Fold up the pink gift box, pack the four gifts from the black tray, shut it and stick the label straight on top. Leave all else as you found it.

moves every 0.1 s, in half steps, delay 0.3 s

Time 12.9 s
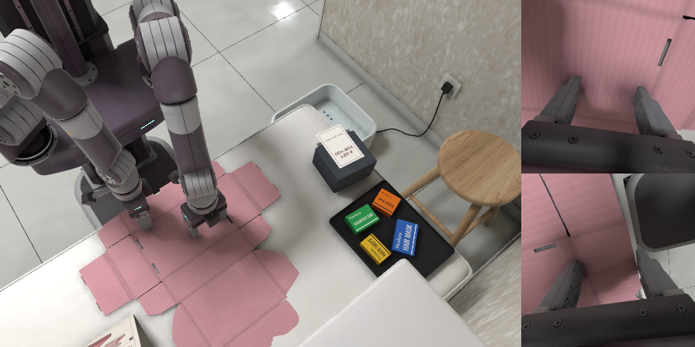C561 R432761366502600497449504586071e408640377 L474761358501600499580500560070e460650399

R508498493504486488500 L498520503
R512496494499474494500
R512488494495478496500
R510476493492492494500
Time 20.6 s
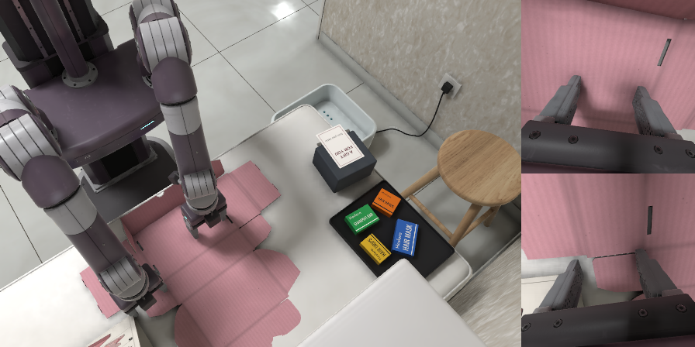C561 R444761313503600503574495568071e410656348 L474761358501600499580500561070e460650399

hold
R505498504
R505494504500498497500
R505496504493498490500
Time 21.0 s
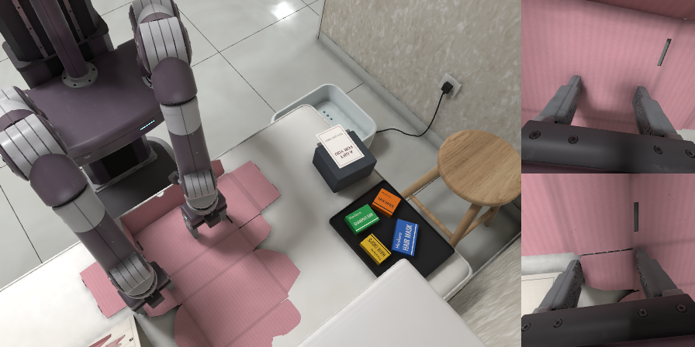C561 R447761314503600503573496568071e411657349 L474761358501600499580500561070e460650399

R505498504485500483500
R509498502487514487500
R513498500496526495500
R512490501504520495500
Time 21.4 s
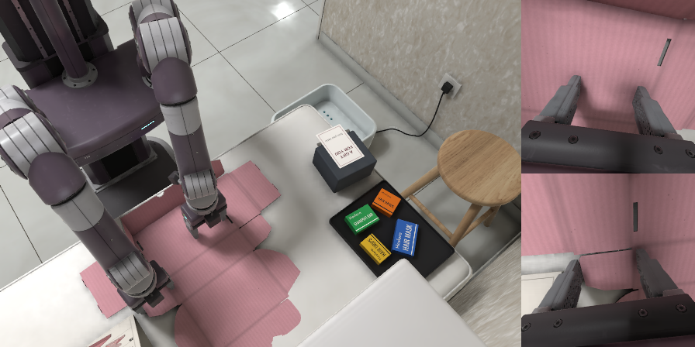C561 R447761314508600499573495568071e410654350 L474761358501600499580500561070e460650399

R511478506506506492500
R511468509507500488500
R514466511511498486500
R519466515511498486500
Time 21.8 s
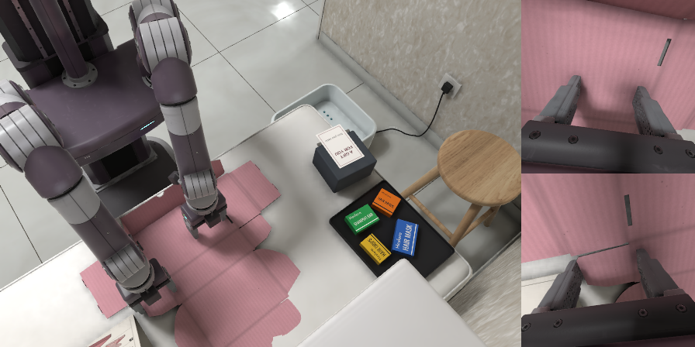C561 R448759314512599495581494558072e409652351 L474761358501600499580500561070e460650399

R525468519510498490500
R536470528510496503500
R544474534511494516500
R548486537504494521500
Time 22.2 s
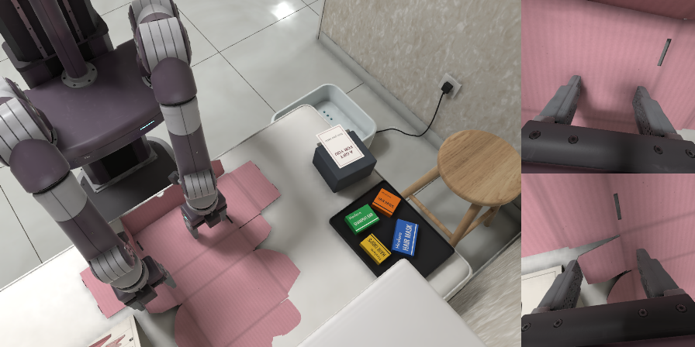C561 R450752315519598500580484558072e406649353 L474761358501600499580500561070e460650399

R549500535497498520500
R546516533492500517500
R540530530491500511500
R531546526494500505500
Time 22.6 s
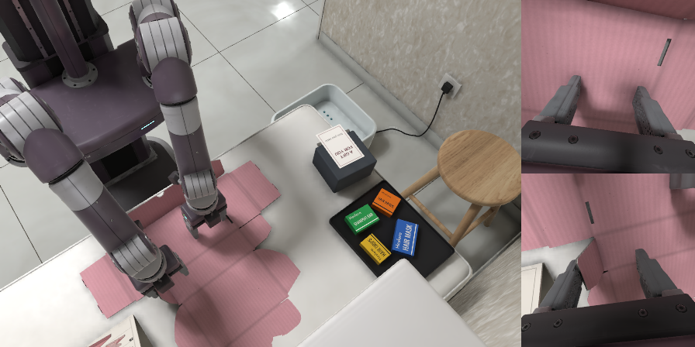C561 R459748322508600505579491561070e414652356 L474761358501600499580500561070e460650399

R522552517
R511536509500500500500
hold
hold
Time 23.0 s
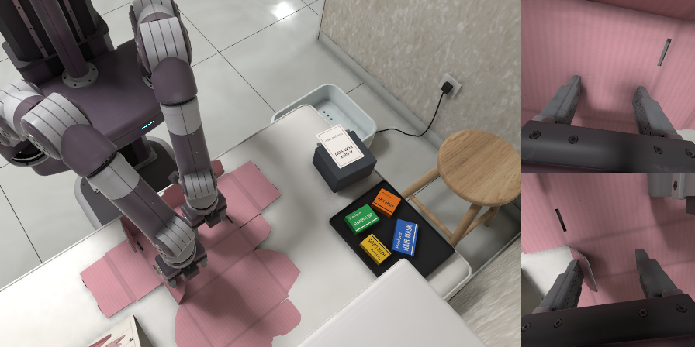C561 R466756328500600500580500560070e422658359 L474761358501600499580500561070e460650399

hold
hold
hold
R501502498
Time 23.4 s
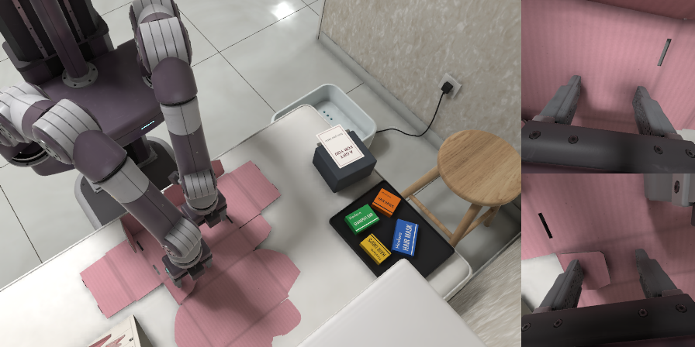C561 R467758329500600500580500560070e422659358 L474761358501600499580500561070e460650399

hold
hold
hold
R492456484
R479416471
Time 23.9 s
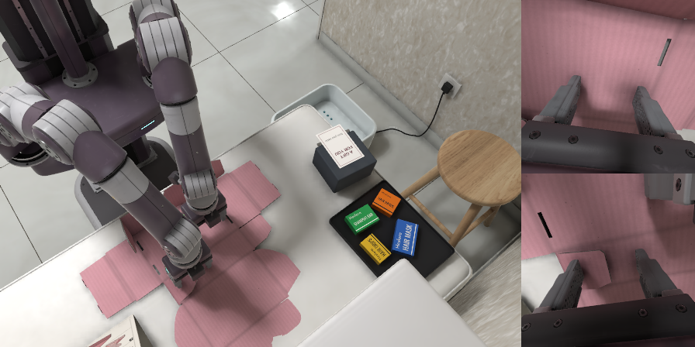C561 R467759328500600500580500560070e423659358 L474761358501600499580500561070e460650399

R453412469500498500500
R429432474
R408464482
R395490490
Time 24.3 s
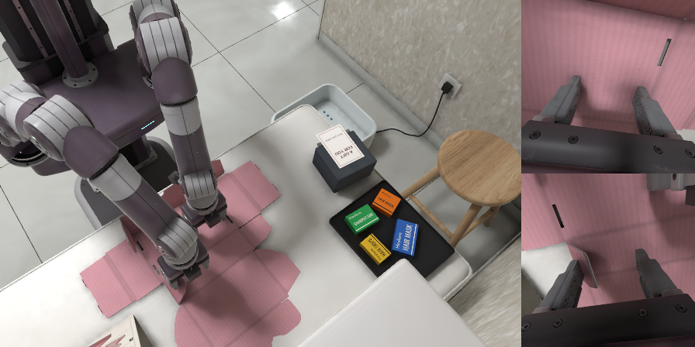C561 R464748325500600500580500561070e416652358 L474761358501600499580500561070e460650399

R388510498
R389520500
R392530500502498501500
R397540499503496500500
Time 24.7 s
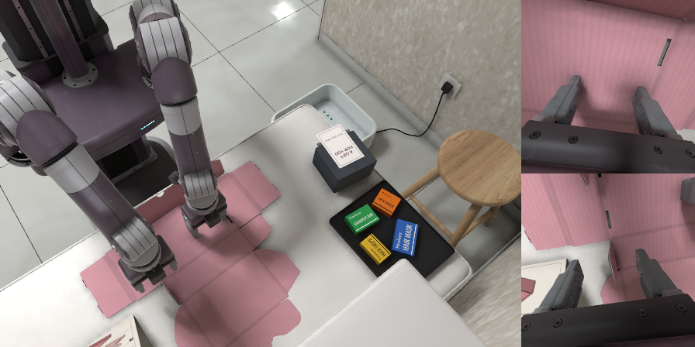C561 R445742321501600500579500561070e404642359 L474761358501600499580500561070e460650399

R411560495505488496500
R430574492506482495500
R461564495505486496500e497528455 Le500510493
R487542497
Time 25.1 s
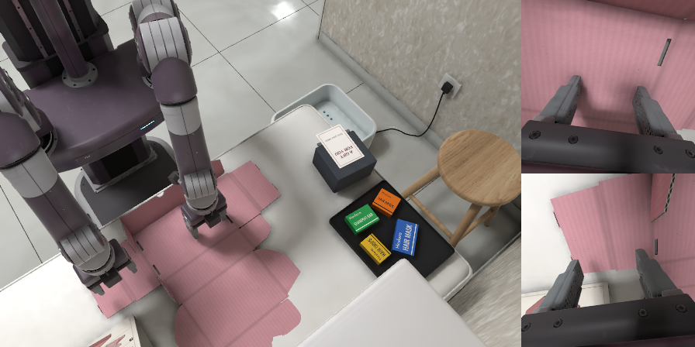C561 R422749320502600501578498563070e394641355 L474761358501600499580500561070e460650399

R500520500
hold
hold
R508504503500498500500
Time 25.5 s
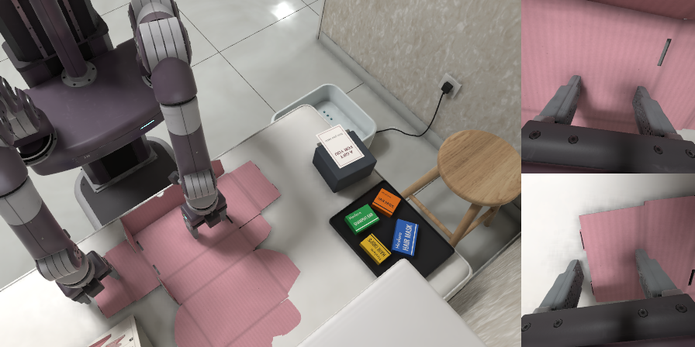C561 R415761319504600504572494569069e394646349 L474761358501600499580500561070e460650399

R514504505
R517502508
R515502507501498498500
R511502506
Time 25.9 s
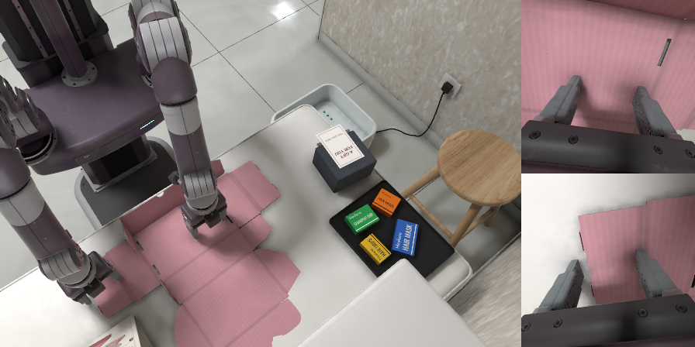C561 R416761319503600503572495569071e395646349 L474761358501600499580500561070e460650399

hold
R506498502
R506494502
R508496503493498490500
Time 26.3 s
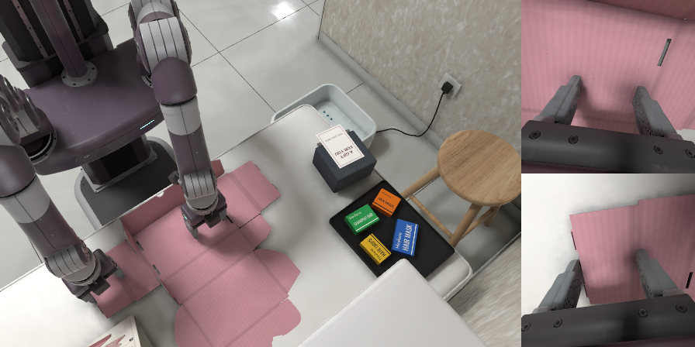C561 R418761320503600503572496569071e396646350 L474761358501600499580500561070e460650399

R508498503486500482500
R510498500488514486500
R511498499496526495500
R510490500502520497500
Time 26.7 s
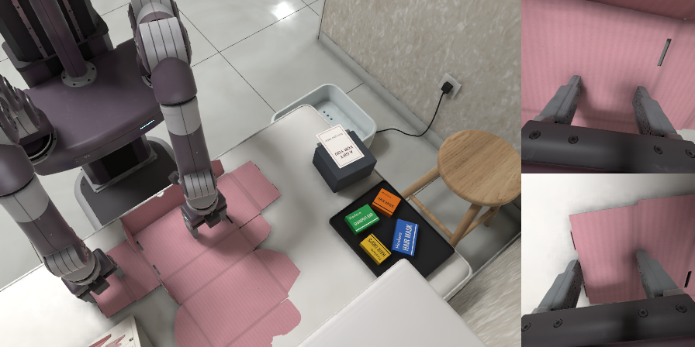C561 R418761320508600499572495569072e394644351 L474761358501600499580500561070e460650399

R509478505506508492500
R508470506509500489500
R510466507511498486500
R511466509511498486500
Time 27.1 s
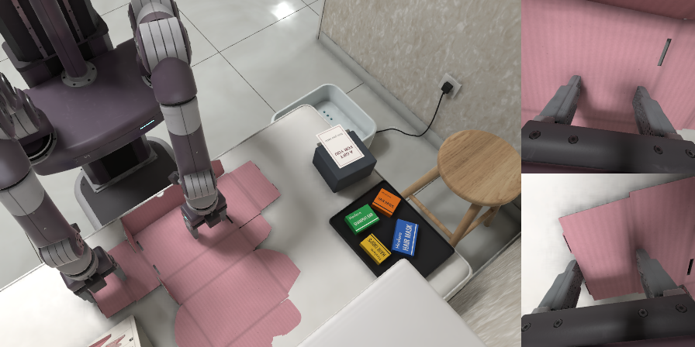C561 R419760319512599495580494560072e393643353 L474761358501600499580500561070e460650399

R513464510510498487500
R517454513515498484500
R523442520520496480500
R532436524523494483500
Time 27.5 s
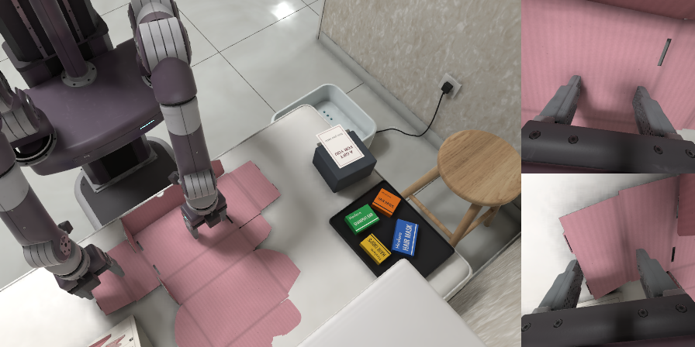C561 R420753320520598501578483560071e389640355 L474761358501600499580500561070e460650399

R538436529521494489500
R546442533516496499500
R549450538507498508500
R554460539500500513500
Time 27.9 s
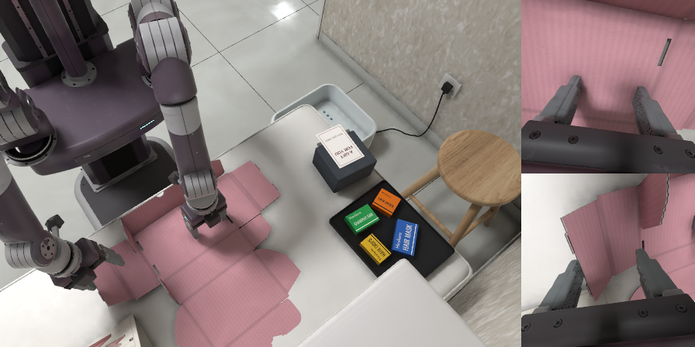C561 R424741324530594515573467559070e386636358 L474761358501600499580500561070e460650399

R555470540493500515500
R557482541488500519500
R557490544484500521500
R557498544483500519500
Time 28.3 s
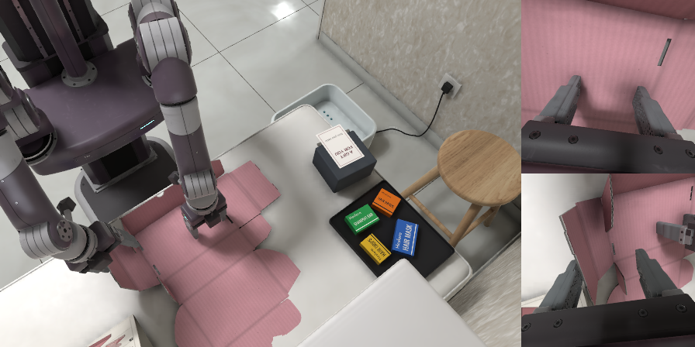C561 R434731332524595518575470559070e391633366 L474761358501600499580500561070e460650399

R555502540485500516500
R536502525491500511500
R513500510498500503500
hold
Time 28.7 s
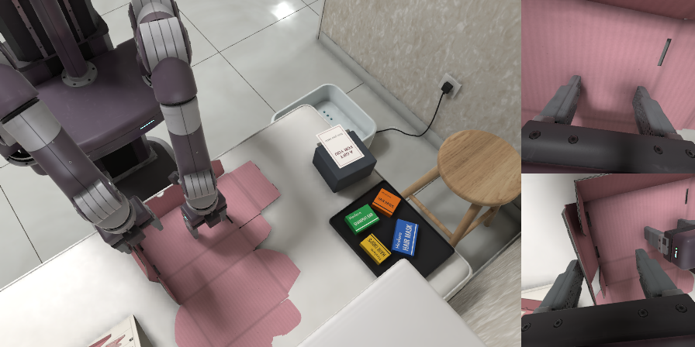C561 R446729341509599506578489562070e399633372 L474761358501600499580500561070e460650399

R500500500
R500496500
R498474499
R498454496
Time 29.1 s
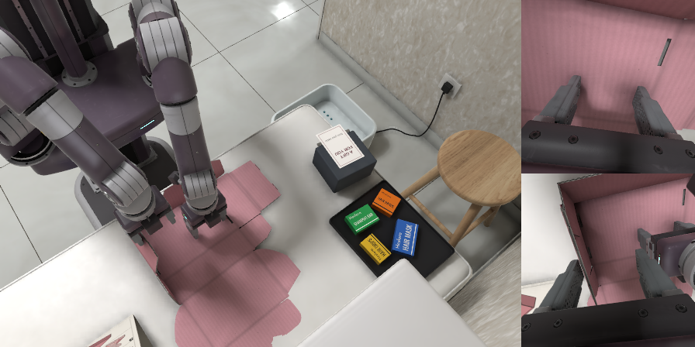C561 R449729344506600504578493562070e400633373 L474761358501600499580500561070e460650399

R500464497
R503494500499500502500 L498512506
R514542501497500508500 L498474503502500501500
R523582503494500511500 L500430507500498503500
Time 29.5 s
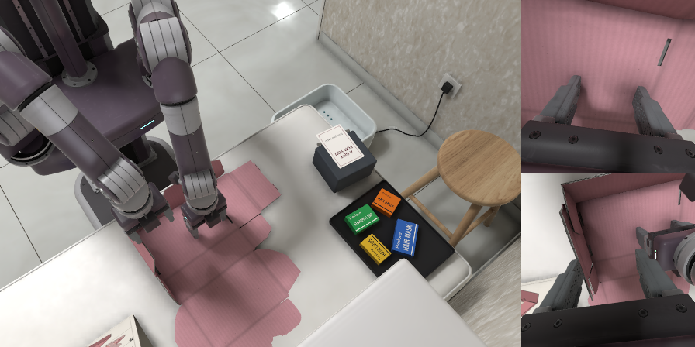C561 R449723343506600504578493562070e397631375 L474761358501600499580500561070e460650399

R518604503494500508500 L504408528494498508500
R504610505 L508420559490500513500
R499610504 L511444584491500511500
R498604503 L510466599494500508500
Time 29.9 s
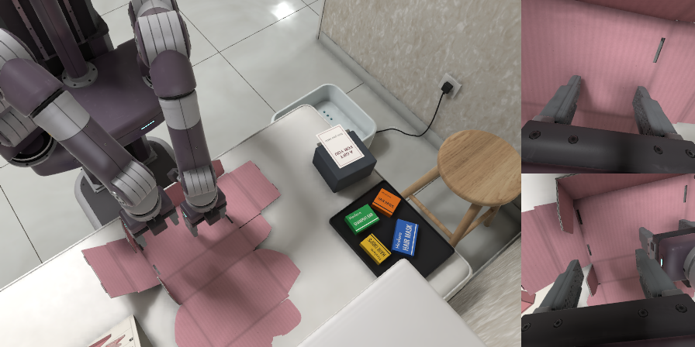C561 R452735343500600502579499562070e406638371 L474752359499600499579501561070e459642407

R499574502 L508480607
R499542502 L509488613
R499526502 L509492613
R497520500 L509498613
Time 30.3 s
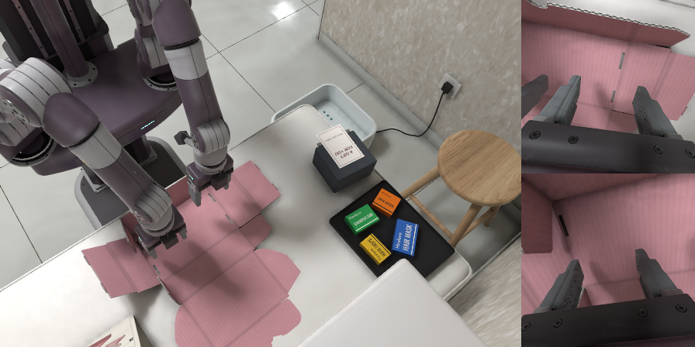C561 R452757343499600501579500562070e415648366 L476742377492599492578511561070e459633425

R497512500 L516512611
R497512500 L522526600
L515520562
L505508524
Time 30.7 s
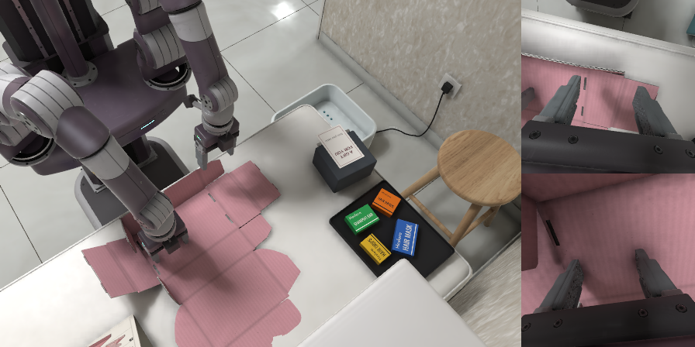C561 R452761344500600500579499562069e416649365 L479741400492599492578511561070e457629438

hold
hold
hold
hold
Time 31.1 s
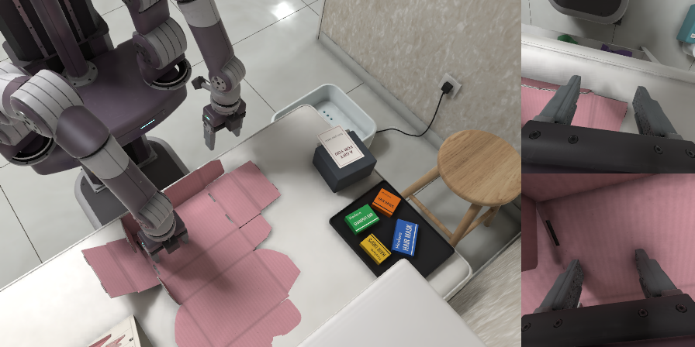C561 R452761344501600500579499562069e416649365 L481744411492599492578511561070e458629440

L501500498
L502500497
hold
L500500497
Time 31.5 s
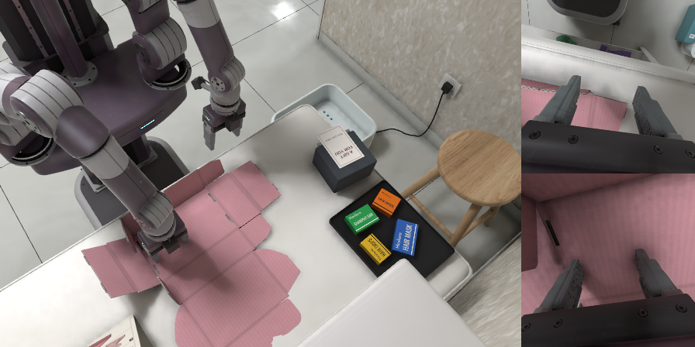C561 R452761344501600500579499562069e416649365 L481744411492599493578511561070e458629440

hold
hold
R497516500 L501532496499500504500
R497520500 L503560490497500508500
L518550471
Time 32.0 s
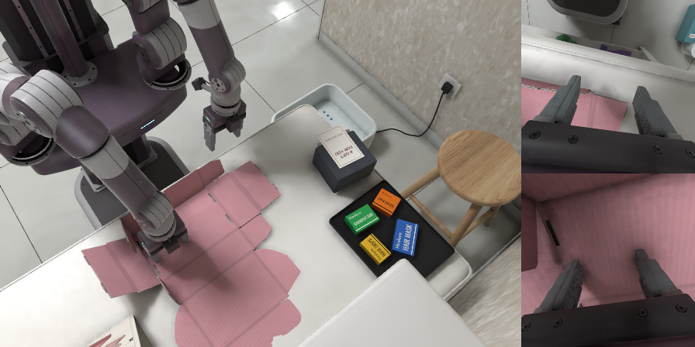C561 R452761344501600500579499562069e416649365 L482745411492599493578510561070e458629440

L531520450
L535504438
L531502433
L522502431
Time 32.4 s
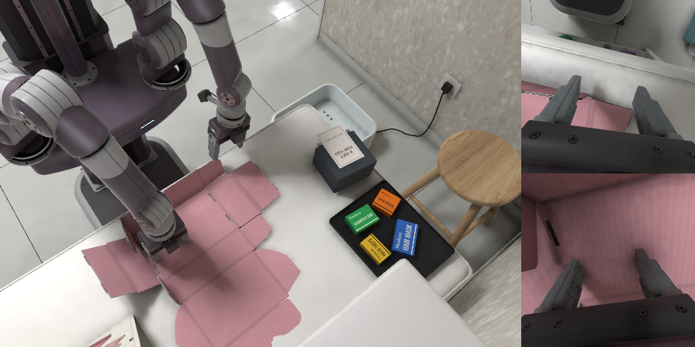C561 R452761344501600500579499562069e416649365 L485753405488599492578514561070e468635431

L511502430
L496500429
L480500431
L461498445
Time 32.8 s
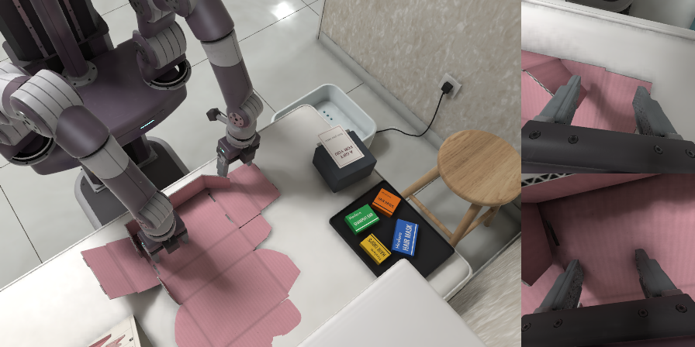C561 R452761344501600500579499562069e416649365 L490754391489599492578514561070e471639423

L446498466
L436498491
L437500510
L461500511
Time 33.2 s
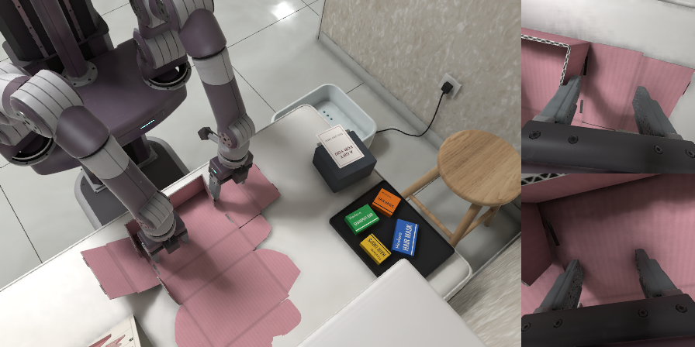C561 R452761344501600500579499562069e416649365 L482754380489599492578513561070e467640417

L491500498
L528498471502500497500
L557498445504500495500
L575502439504500495500
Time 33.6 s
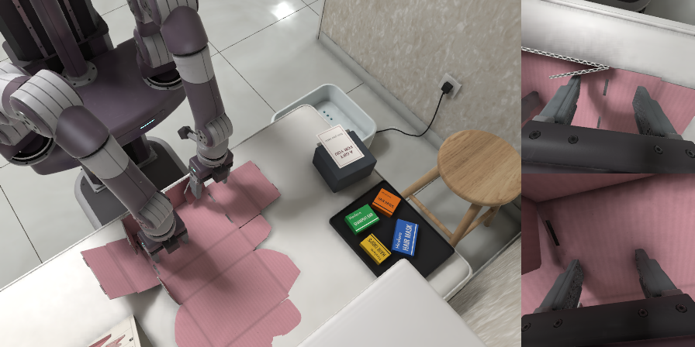C561 R452761344501600500579499562069e416649365 L474754381489599491578514561070e463638418

L581506444502502497500
L583514445502508497500
L580522445504512495500
L573526448502512494500
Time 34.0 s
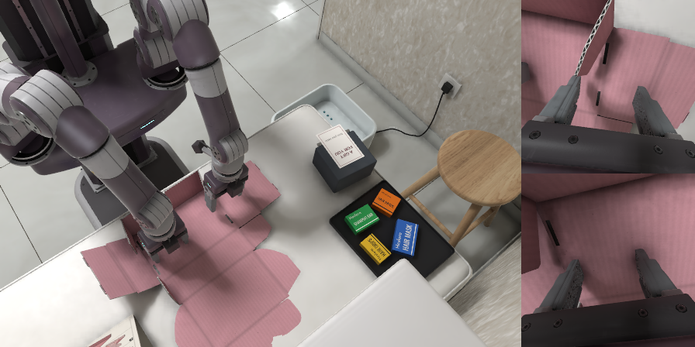C561 R452761344501600500579499562069e416649365 L488754369492599494579510561070e469644410

L564526453502510494500
L539526472501508496500
L516526489
L504516498
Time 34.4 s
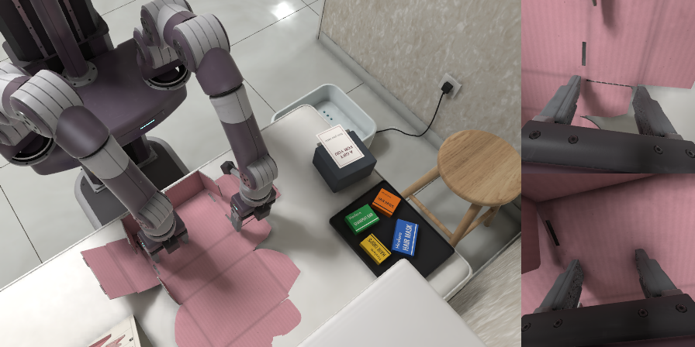C561 R452761344501600500579499562069e416649365 L503759359494600497584506554070e478655402

hold
hold
L496506499
L491504495
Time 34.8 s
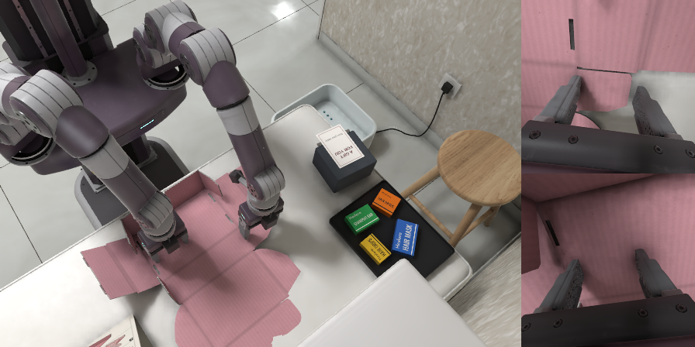C561 R452761344501600500579499562069e416649365 L505761357496600497585505553069e479658400

L488504493
L486504492
hold
L494502495
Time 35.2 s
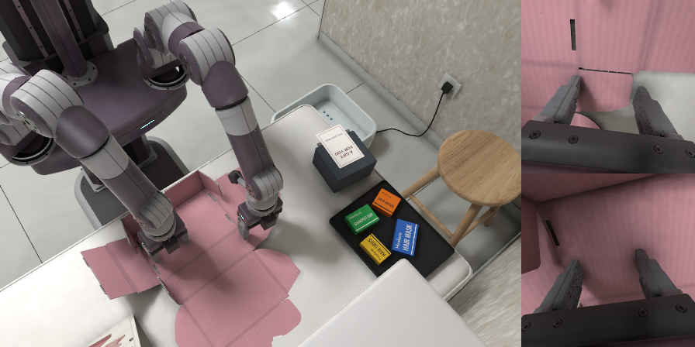C561 R452761344501600500579499562069e416649365 L504761357496600497585504553071e478657400

L495498496
L495496496497500500500
L495496496488500496500
L495500496480498490500
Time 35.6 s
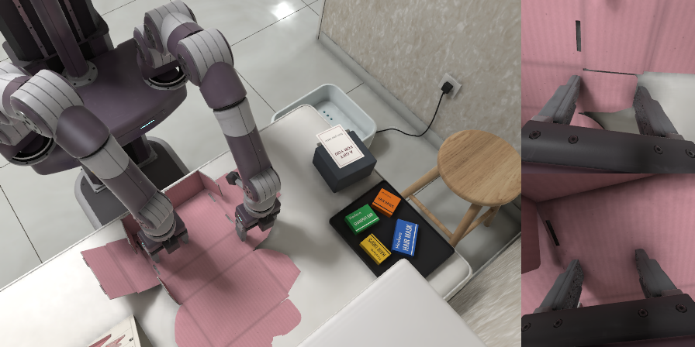C561 R452761344500600500579499562069e416649365 L504761356496600498584504553071e478657400

L498500493486484492500
L497498490494472498500
L495490491496480505500
L492478491494494508500
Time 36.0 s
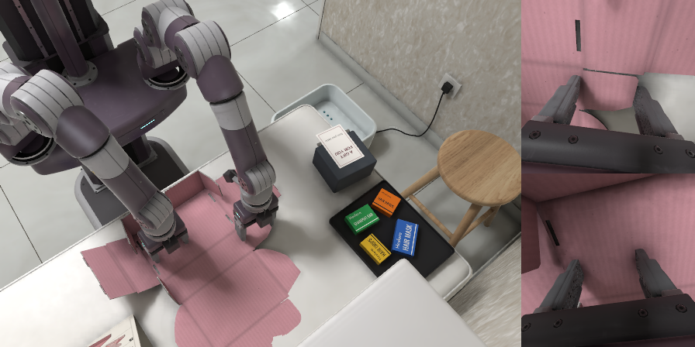C561 R452761344501600500579499562069e416649365 L504761356503599488582505557071e476654402

L489470491491500511500
L486468489489500514500
L483468487489500514500
L475468483493502512500
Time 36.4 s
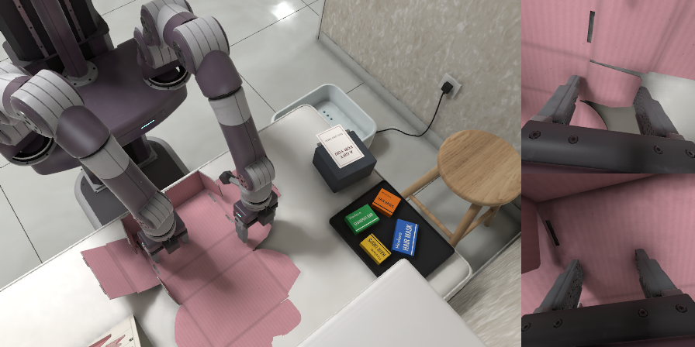C561 R452761344500600500579499562069e416649365 L503757355500599485577510563072e476652404

L462470474507504510500
L456474466520506507500
R497520500 L454486462523504500500
L454502462519502492500
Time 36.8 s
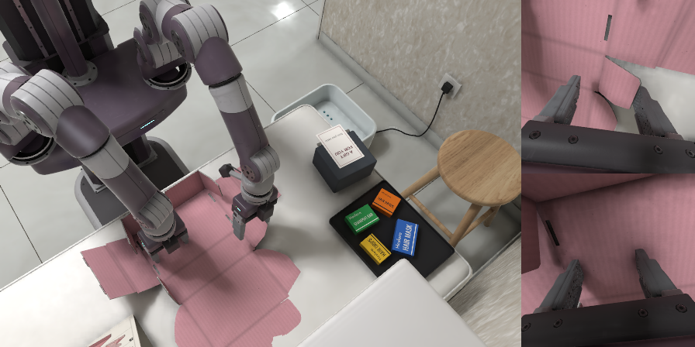C561 R452761344501600500579499562069e416649365 L499750352493598483577516562070e474649405

L457518464514500488500
L462532468510500490500
L470546477505500494500
L479552484
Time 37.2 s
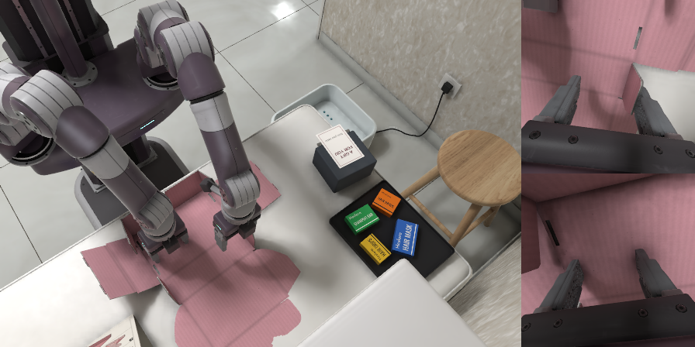C561 R452761344501600500579499562069e416649365 L490750344497600498578504562070e468653397

L489538491
hold
hold
hold
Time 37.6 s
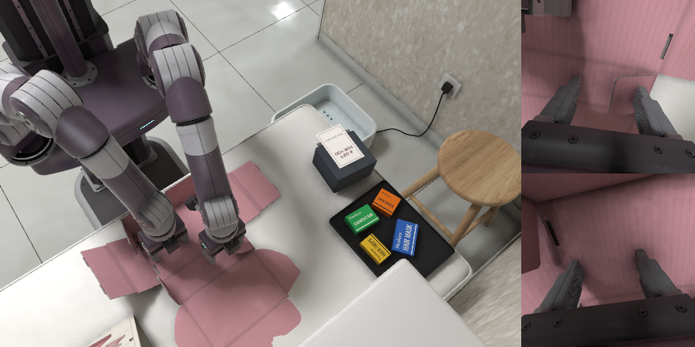C561 R452761344501600500579499562069e416649365 L485759341500600500578500562070e466660391

hold
L513456510
L525416524
L536412545
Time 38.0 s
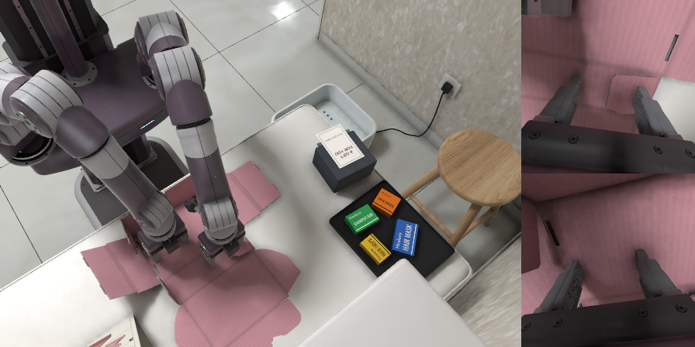C561 R452761344501600500579499562069e416649365 L485759341500600500578500562070e466660391

L540434566
L540464586
L536492598
L532512606
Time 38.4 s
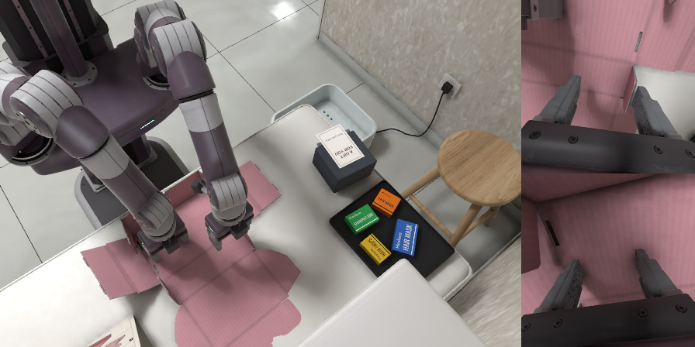C561 R452761344501600500579499562069e416649365 L491743350500600499578501562070e467648402

L528522608
L528530605502502501500
L529538598502506501500
L529558580498512503500
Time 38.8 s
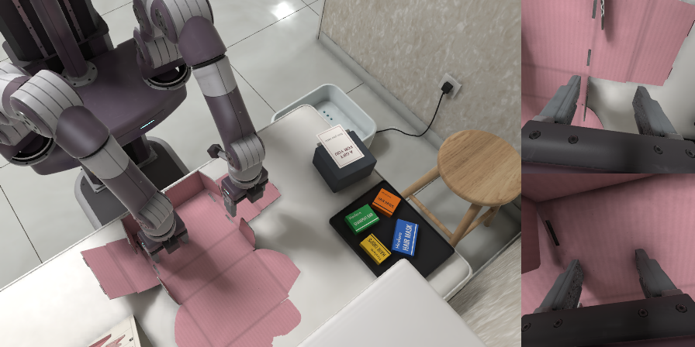C561 R452761344501600500579499562069e416649365 L498745371500600499578501562070e470641414

L527574561495518506500
L518564536
L506542515500506500500
L499520502501502498500
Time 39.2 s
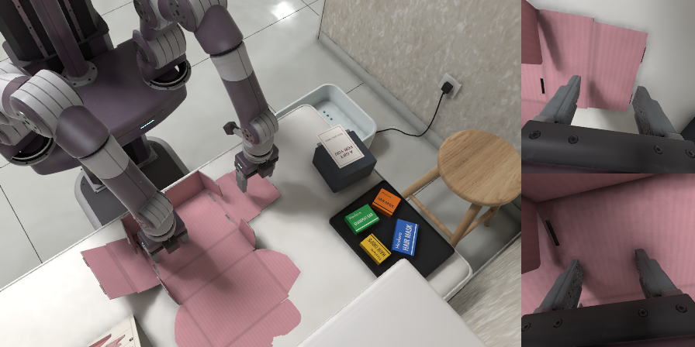C561 R452761344501600500579499562069e416649365 L504756388496600497583505556070e477644419

hold
hold
L493504492
L487502485
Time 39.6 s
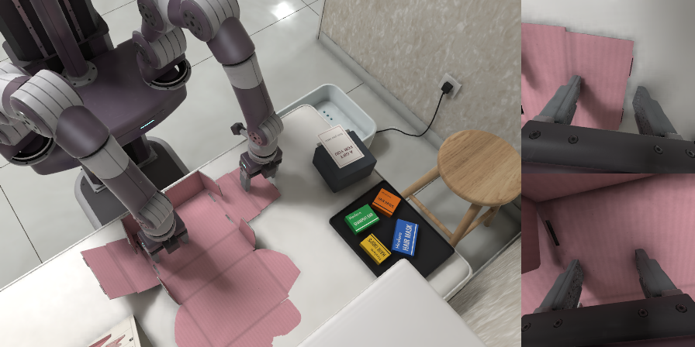C561 R452761344501600500579499562069e416649365 L505761390496600497584505554070e480646418

L485502483
L488502486
L492502491
hold
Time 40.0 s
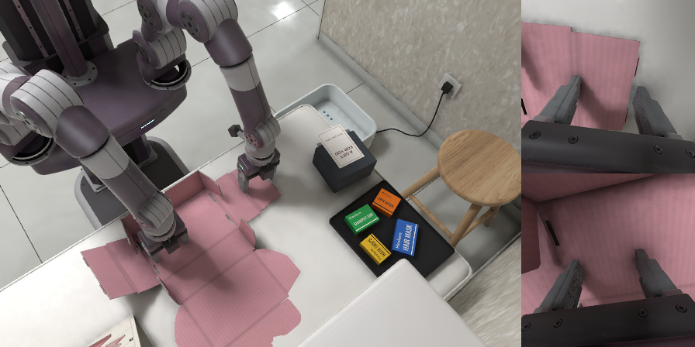C561 R452761344501600500579499562069e416649365 L503762389497600498584504554071e479646417

L496498495
L496494495496502502500
L496496495488502496500
L496500495480500490500
